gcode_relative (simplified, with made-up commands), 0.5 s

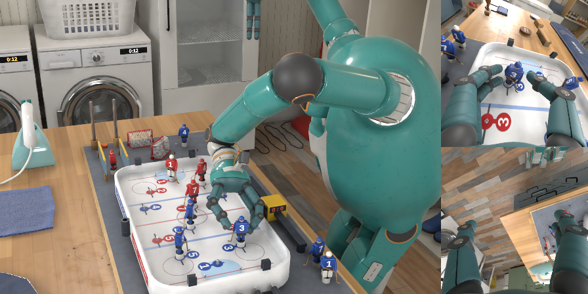R 310 -310 313, 1 0 -100, 0 100 0, 126, tips 0 -75 146, 12 74 147, -12 74 147. L 380 461 96, -15 89 -43, 92 28 26, 39, tips 0 29 146, 12 -28 147, -12 -27 147. Base. Camera 441 1407 718, -2 -90 -43, -100 2 1

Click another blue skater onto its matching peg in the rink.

T2 G91 G1 X-18.8 Y3.8 Z41.2 A-7.2 B-11.3 C6.6 S22.0
T2 M100 (thumb) 0.0 -5.7 -1.4
T2 M100 (index) 0.0 3.5 -1.4
T2 M100 (middle) 0.0 4.8 -1.8
